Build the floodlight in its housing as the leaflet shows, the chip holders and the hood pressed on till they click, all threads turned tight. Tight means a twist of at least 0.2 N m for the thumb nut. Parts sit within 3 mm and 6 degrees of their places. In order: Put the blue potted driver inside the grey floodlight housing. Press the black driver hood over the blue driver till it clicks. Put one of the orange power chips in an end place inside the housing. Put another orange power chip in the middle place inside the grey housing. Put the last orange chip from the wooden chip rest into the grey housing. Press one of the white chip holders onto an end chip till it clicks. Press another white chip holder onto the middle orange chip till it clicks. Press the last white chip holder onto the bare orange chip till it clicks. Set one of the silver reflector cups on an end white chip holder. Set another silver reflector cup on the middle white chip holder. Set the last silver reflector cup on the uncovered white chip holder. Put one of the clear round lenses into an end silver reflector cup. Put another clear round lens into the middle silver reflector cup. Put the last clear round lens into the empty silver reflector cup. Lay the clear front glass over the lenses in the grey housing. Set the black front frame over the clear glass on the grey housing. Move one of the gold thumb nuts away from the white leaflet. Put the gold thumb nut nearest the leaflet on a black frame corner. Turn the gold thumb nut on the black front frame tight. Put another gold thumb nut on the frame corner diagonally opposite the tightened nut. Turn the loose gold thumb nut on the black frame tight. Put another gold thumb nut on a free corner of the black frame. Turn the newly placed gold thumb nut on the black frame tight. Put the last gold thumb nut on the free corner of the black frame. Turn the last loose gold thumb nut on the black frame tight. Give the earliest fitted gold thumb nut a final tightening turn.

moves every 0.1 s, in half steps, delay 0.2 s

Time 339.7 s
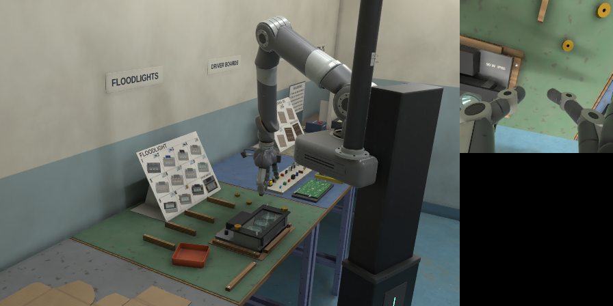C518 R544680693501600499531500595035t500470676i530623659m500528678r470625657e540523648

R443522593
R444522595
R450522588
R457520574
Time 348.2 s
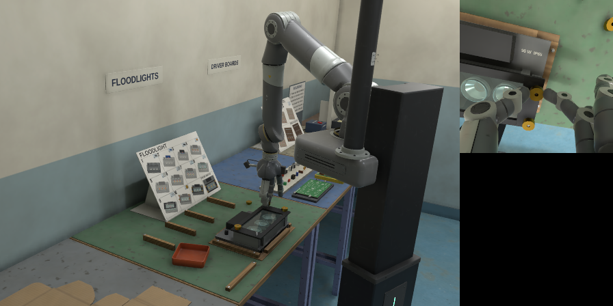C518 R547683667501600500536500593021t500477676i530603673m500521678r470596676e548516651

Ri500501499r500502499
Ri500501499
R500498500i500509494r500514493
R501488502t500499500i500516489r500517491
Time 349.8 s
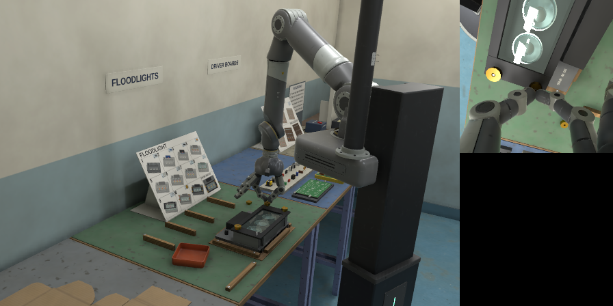C518 R547680667500600500401500511000t500486674i530617664m500509675r470620661e554513654

R502502499499394498500t500513494i500499501m500480491r500492506
R502500499499434498500t500516493i500495504m500474488r500493506
R504500498500478500500i500494504m500475488r500492506
R502500499i500493505r500492506
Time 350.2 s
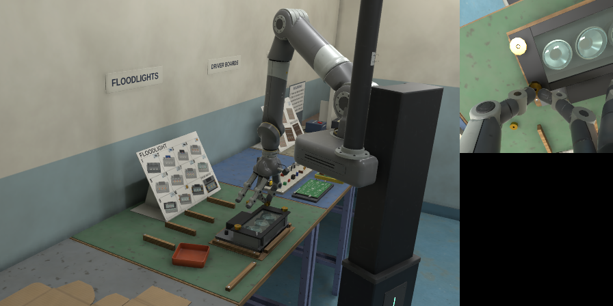C518 R547680667501600500424501435002t500487674i530617664m500512677r470618663e556513655

R502500499500510500500i500494504m500475487
R503500501499550498500i500492505r500492505
R501500502500594500500r500492505
R501500502500614500500
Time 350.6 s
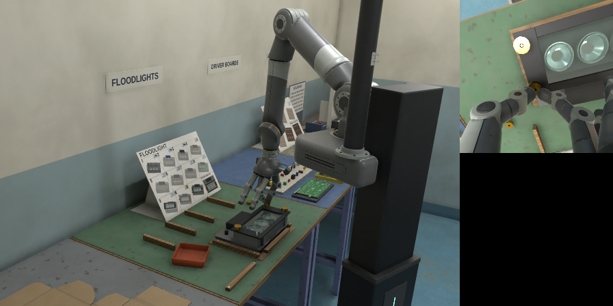C518 R547680667501600500422501437002t500487674i530610669m500512677r470610668e556513655

R501500502500616500500i500495503r500494504
R501500502500616500500
R501500502502616499500
R500500500502614499500i500498501r500500499
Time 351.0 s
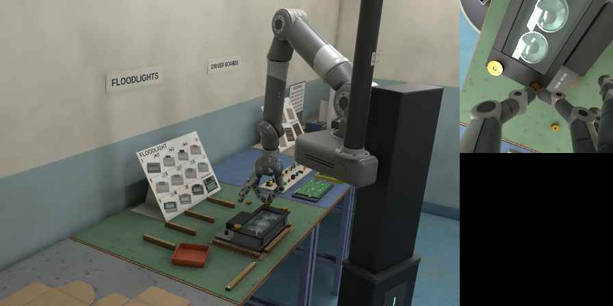C518 R547680668501600500402501518002t500487674i530603673m500512677r470603673e555513654

R500500500503614501500
R500500500501614502500e488502492
R500502500501614502500i500499500r500496502
R500502500502620499500i500499500r500494503
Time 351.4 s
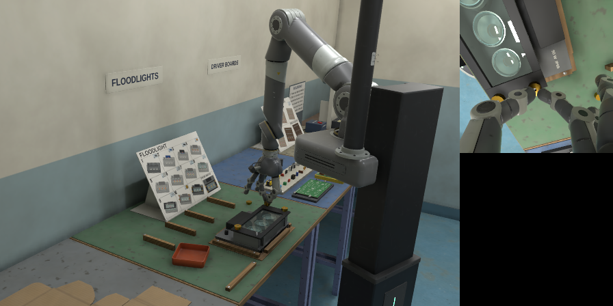C518 R548680668501600500451500587001t500487674i530600674m500512677r470601674e552513652

R498500501502616499500
R498502501503614501500i500497501
R498502501503614501500
R498502501502614499500i500496502r500498500
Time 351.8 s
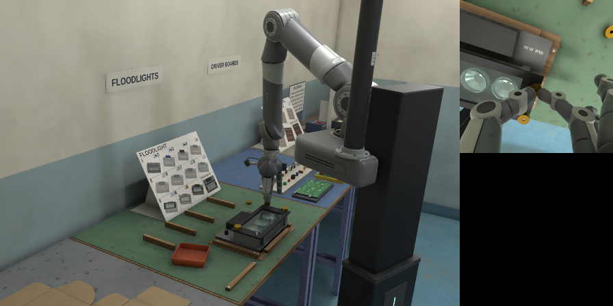C518 R548680668501600500537500593001t500487674i530599675m500512677r470596676e547514648

R498502501502614499500
R496502502502610499500
R497502503503606501500
R497502503502602499500
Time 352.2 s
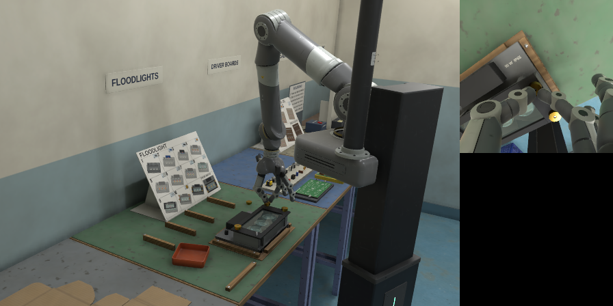C518 R548680667501600500595499531001t500487674i530595676m500512677r470594676e539516642

R497502503502600499500
R497502503502598499500
R499502503502598499500
R499502503502598499500
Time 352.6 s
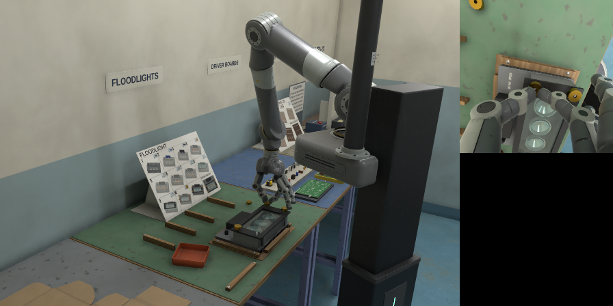C518 R548680666501600500589499454001t500487674i530595677m500512677r470594676e532519635

R500502504502598499500
R500502504500596500500r500501500
R500502504500594500500t500511495i500505497m500480490r500506498
R500502504502594499500t500502499i500516491m500493497r500518491
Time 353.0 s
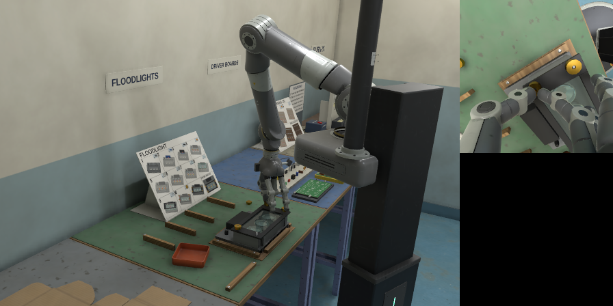C518 R547680666500600500533500406001t500487674i530595677m500512677r470594676e527521630

R501502502502576499500t500494501i500523486m500504500r500523487e477518473
R501502502502540499500t500492501i500518489m500507501r500520487
Rt500491502i500516489m500508502r500514490
Rt500495501i500510492m500505501
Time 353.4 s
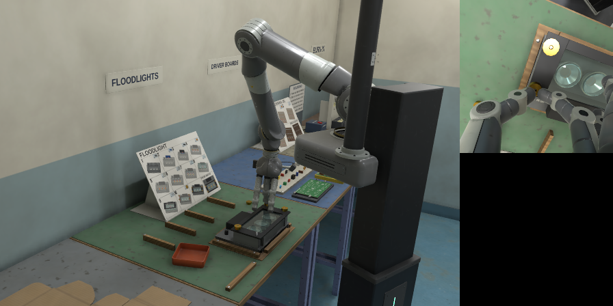C518 R547680666500600500472500404004t500486674i530612667m500513677r470613666e523524626

hold
R502500499497480499500r500504496e507494510
R502500499497442499500e528480533
R501500502500412500500i500501499
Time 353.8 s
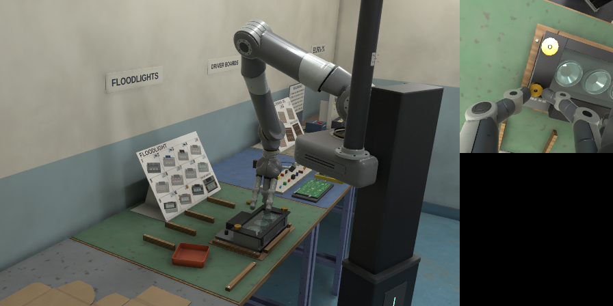C518 R547681667501600500473501404016t500479676i530624658m500519678r470622659e522525625

R503498501500402500500
R502498499500402500500
R500500500498402501500
R503500503498400501500
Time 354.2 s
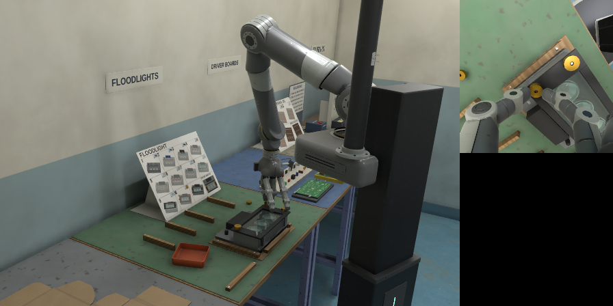C518 R548680667501600500537500407016t500479676i530625657m500519678r470624657e528521631

R503500503498400501500
R500500500500400500500
R498500501500398500500
R501500502498394501500
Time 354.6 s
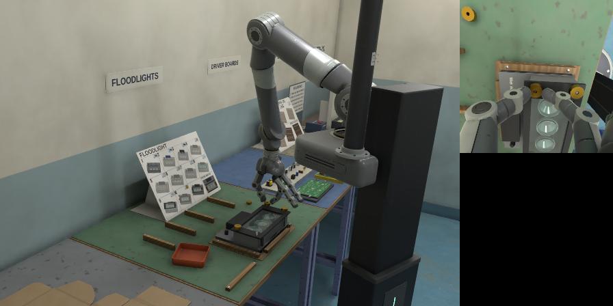C518 R548680667501600500591499459016t500479676i530625657m500519678r470625657e533518636

R502500504498390501500
R502498504500388500500
R499498503500386500500
R498500501498384501500
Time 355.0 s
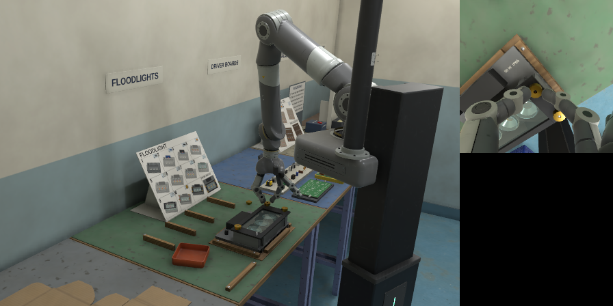C518 R548681668501600500592499539016t500479676i530625657m500519678r470625657e540516643

R498500501498384501500
R500500500500384500500
R499500498500384500500
R497500499499386498500
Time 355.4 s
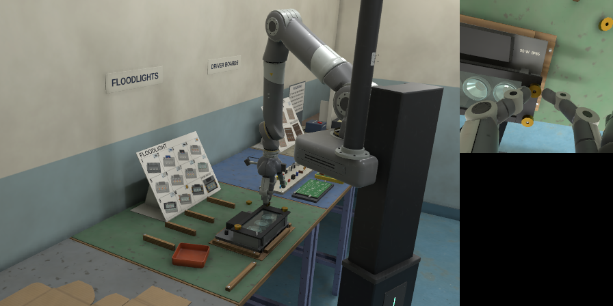C518 R548680668500600500526500596016t500479676i530625657m500519678r470625657e549514650

R498500501499386498500t500503500m500497500
R497500499497384499500t500505500m500496500
R499500498498384501500m500496500
R499500498498386501500t500505500m500495500
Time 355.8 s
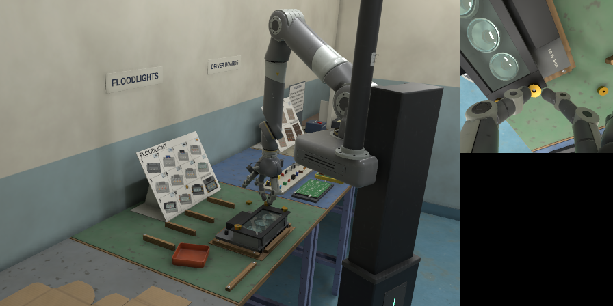C518 R547680668501600500441500581015t500480676i530625657m500518678r470625657e552514652

R500500500500390500500t500505500m500495500
R500502500500428500500t500505500
Rt500505500m500495500
R500502500500498500500t500505500m500495500
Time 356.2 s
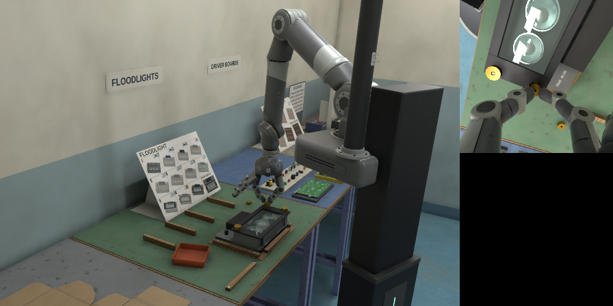C518 R547680667501600500401501511004t500485676i530625657m500512678r470625657e554513654

R500502500500508500500t500503499i500499501m500495498
R501502502500548500500t500510495i500494505m500485492r500495504
R501504502500594500500t500516491i500493506m500475486r500493506
R501502502502616499500t500519490i500493506m500472484r500493506
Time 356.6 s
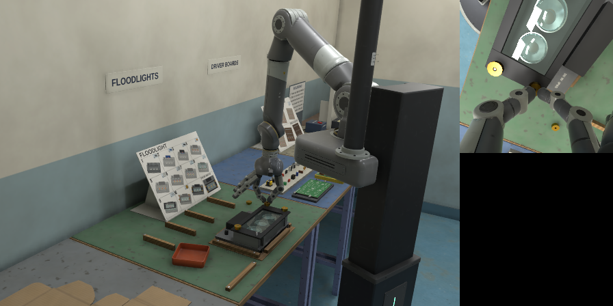C518 R547680667501600500401501512001t500487677i530624657m500511679r470624657e555513654

R501502502502620499500i500492506r500492506
R501502502501618502500t500519491i500492506r500492506
R501502502501618502500i500492506r500492506
R500502500502618499500i500492505r500492505
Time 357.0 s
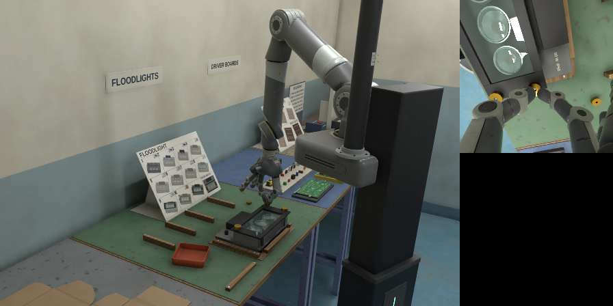C518 R547680668501600500444501583001t500487676i530616664m500511678r470616664e552514652

R500502500502618499500i500492505r500492505
R500502500502618499500i500493504r500492505
R500502500503618501500i500492504r500492505e471506480
R498502501503618501500r500492504e464506474
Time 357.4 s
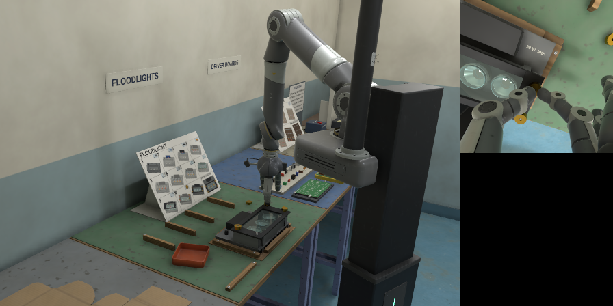C518 R548680668501600500529500596001t500487676i530606671m500511678r470606670e550514651

R498502501502620499500i500494503r500494503
R498502501502616499500i500494503r500495502
R498502501502614499500r500496502
R496502502502610499500
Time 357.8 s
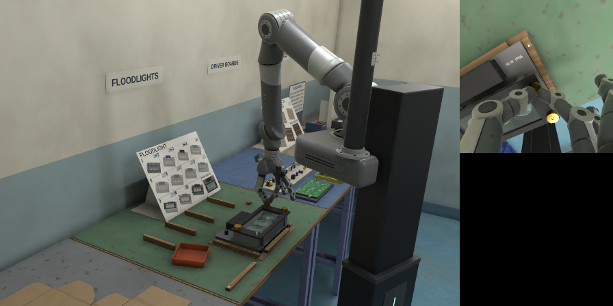C518 R548680667501600500593500537001t500487676i530599674m500512678r470598675e542515645

R496502502502606499500
R497502503502604499500
R499502503502602499500
R499502503502602499500
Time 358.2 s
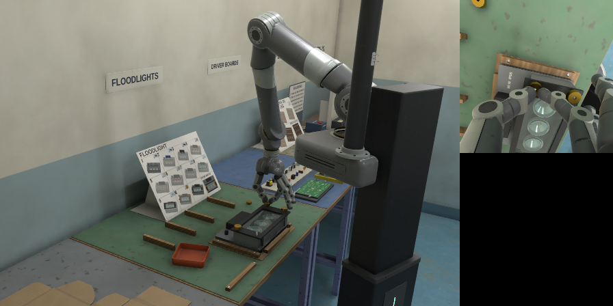C518 R548680667501600500590499457001t500487676i530595676m500512678r470595676e533518637

R499502503502602499500
R499502503502600499500t500518491
R499502503502598499500t500514493i500505497m500477488r500506497
R499502503500598500500t500503497i500517491m500491495r500517491
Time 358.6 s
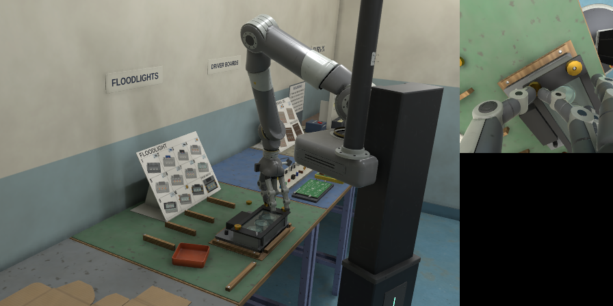C518 R548680666501600500535500406001t500487676i530595676m500512678r470594677e528521631

R499502503500580500500t500494500i500517491m500504499r500521488e481518482
R501502502502542499500t500492500i500520487m500507500r500524484
Rt500491501i500513490m500508501r500517487
Rt500491501i500511492m500505501
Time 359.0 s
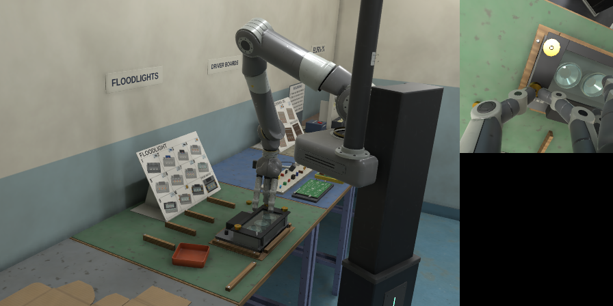C518 R547681667501600500473500404003t500486675i530610668m500513677r470611668e524524627

Rt500497500i500508493r500504496
R500500500500480500500
R500500500498442501500t500502500
R501500502498414501500i500504496
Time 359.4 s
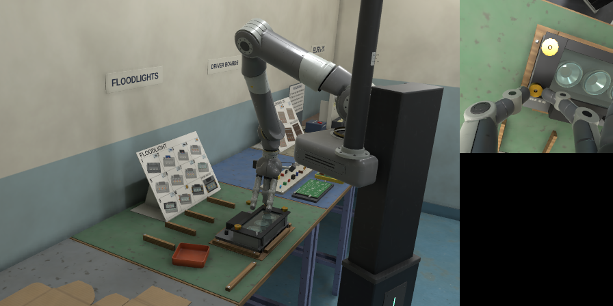C518 R547681667501600500473501404018t500478676i530623659m500519678r470624658e523524626

R503500501500404500500t500501500i500503497
R503500501500402500500
R502500499498402501500
R501500502498402501500
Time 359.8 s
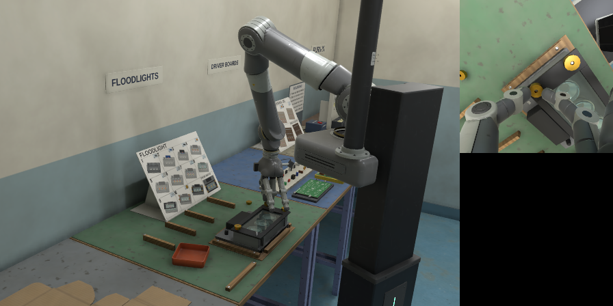C518 R548681667501600500537500407016t500479676i530621660m500519678r470625657e526522630

R501500502500402500500i500503497
R501498502500402500500
R503498501500400500500
R501500502498398501500i500503497
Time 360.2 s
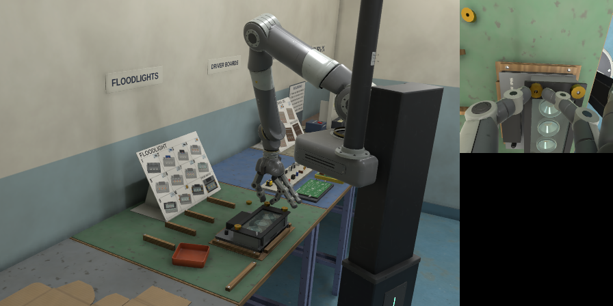C518 R548681667501600500590499457016t500479676i530620661m500519678r470625657e530520634

R499500503498398501500
R499500503498396501500i500503497
R500500500500392500500i500503497
R500500500500388500500i500503497
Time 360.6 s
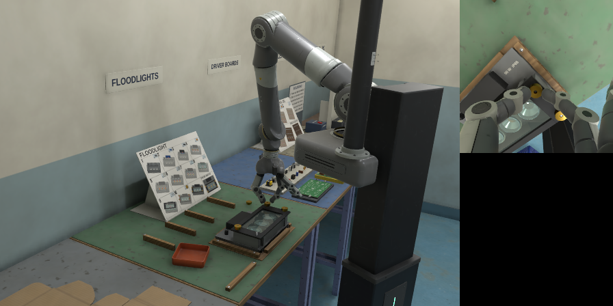C518 R548681668501600500594499534016t500479676i530618663m500519678r470625657e536517640

R501500502498386501500
R499500503497384499500i500505496
R498500501499384498500
R497500499500386500500
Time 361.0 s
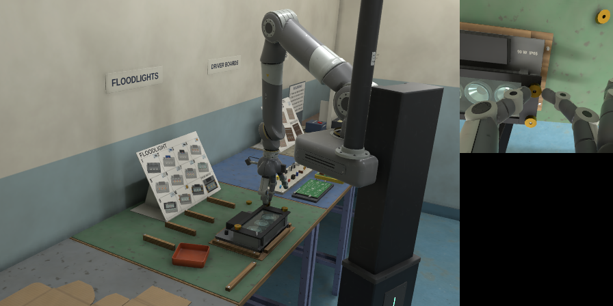C518 R548681668501600500535500594016t500479676i530616665m500519678r470625657e546515648

R499500498498386501500i500505496
R500500500498384501500t500505500i500504496m500495500
R497500499500384500500
R499500498500386500500i500503497m500495500
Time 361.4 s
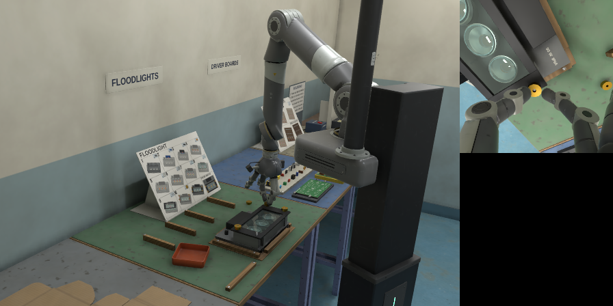C518 R547681668501600500449500586016t500479676i530621660m500519678r470625657e551514652

R499500498500386500500t500505500m500494500
R500500500499412498500t500505500m500495500
R500502500499458498500m500495500
R499502498t500505500m500494499
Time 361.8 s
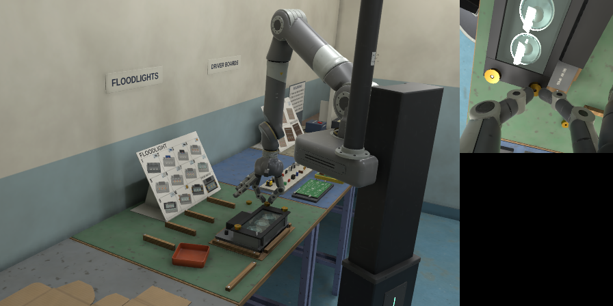C518 R547680667500600500401500516005t500485676i530621661m500513678r470625657e554514654

Rt500503499m500494498r500500501
R502504499500530500500t500510495i500501499m500484492r500495504
R502504499500578500500t500516492i500497502m500474486r500493506
R502504499500610500500t500519491i500493505m500470484r500490508
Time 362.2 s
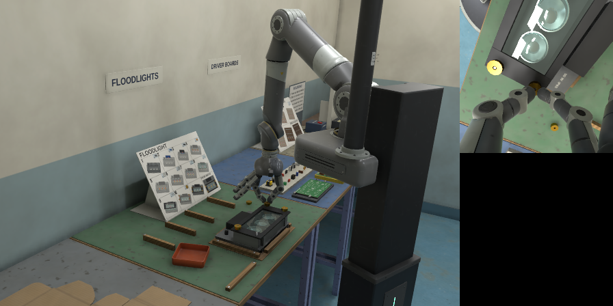C518 R547680668501600500400501508002t500486676i530621661m500511679r470625656e553513653

R502502499500620500500t500519491i500493505r500493506
R502502499501620502500i500496503r500495503
R500502500501620502500i500499501r500497502e482504488
R499504498500622500500e473506484
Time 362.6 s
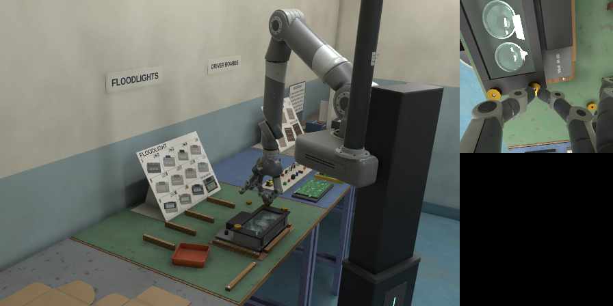C518 R547680668501600500436501576002t500486676i530609670m500511679r470611668e552514652

R499504498502632499500i500501499r500494504
R497504499502624499500r500495503
R497504499502620499500
R496504500503620501500i500497502
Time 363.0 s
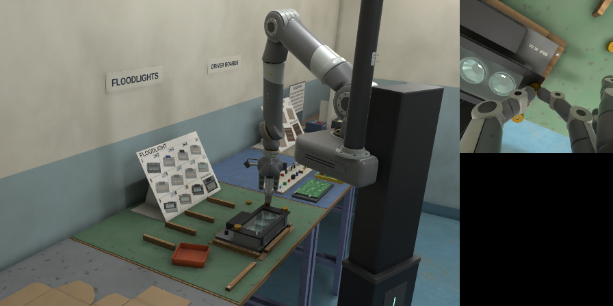C518 R548680668501600500520500598002t500486676i530608670m500511679r470607671e548514649

R496504500503616501500i500495503r500498501
R496504502500612500500
R495504502500608500500i500498501r500497501
R495504502502606499500i500498501r500497501
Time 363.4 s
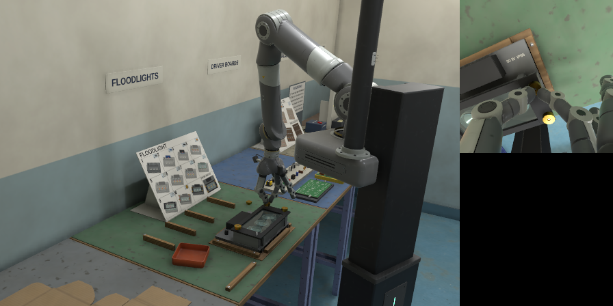C518 R549680667501600500588500548002t500486676i530605672m500511679r470604673e540516643

R495504504502606499500
R497504503502606499500i500498501r500496502
R497504503502604499500i500498501r500495502
R498504505502602499500
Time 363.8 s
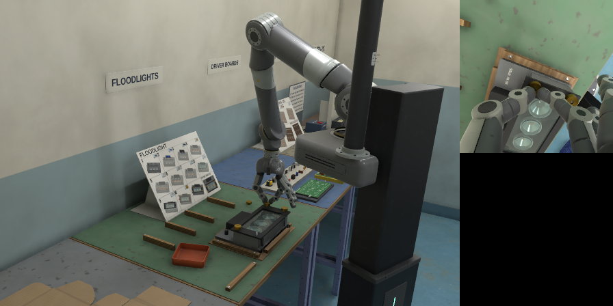C518 R548680666501600499596499471002t500486676i530603673m500511679r470600674e532519636

R498504505502600499500
R498504505502600499500i500498501r500498501
R500504504502602499500t500518491m500471484r500499500
R500504504502604499500t500512494i500505497m500479489r500507497e452540447
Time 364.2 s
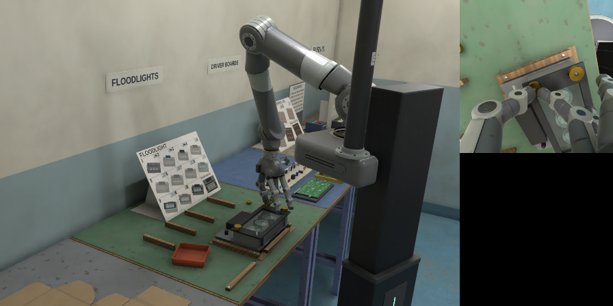C518 R548680666501600499550499413002t500486676i530601674m500512679r470595676e527522631

R502504504502602499500t500502498i500514491m500494496r500517491e425572411
R502504504504572498500t500494500i500523484m500506499r500523487e443564427
R502504504502532499500t500493500i500519486m500508499r500519487
Rt500492501i500512490m500509500r500514490
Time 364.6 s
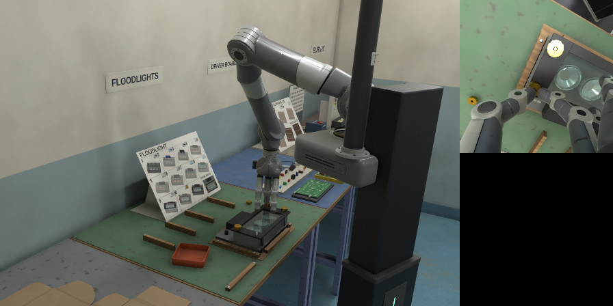C518 R547681666500600499479500402002t500486675i530608670m500512678r470605671e517530620

Rt500491501m500505500
Rt500495501i500504496m500501501r500509492
Rt500499500i500503497r500505496
R500498500i500503497r500504496
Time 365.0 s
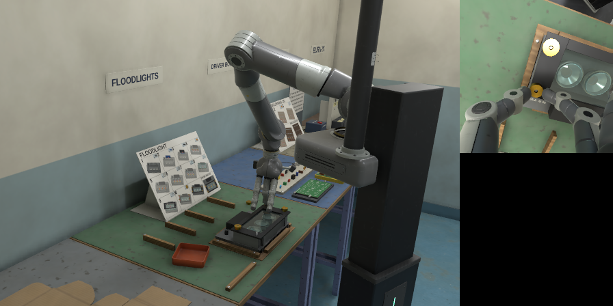C518 R547681667500600500472500404018t500478676i530620661m500520678r470620661e515533616

R500498500t500502500i500503497m500499500r500502498
Ri500503497
Ri500503497
hold
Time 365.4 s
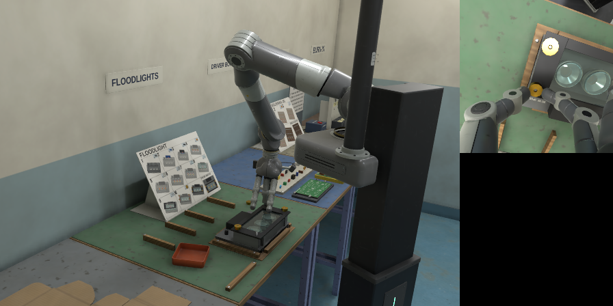C518 R547681667500600500472500404017t500478676i530619662m500519678r470624657e515533616

Ri500503497
R500500500500488500500i500503497e505492506
R502500499500452500500e534460546
R502500499500418500500i500505496e558438575
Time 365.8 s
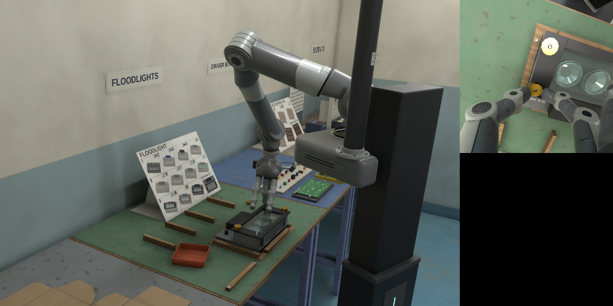C518 R547681667500600500473500404016t500479676i530617664m500519678r470625657e515533616

R503500503500404500500e548454559
R503500501500402500500
R499500498497402499500i500505496
R500498500497404499500i500505496
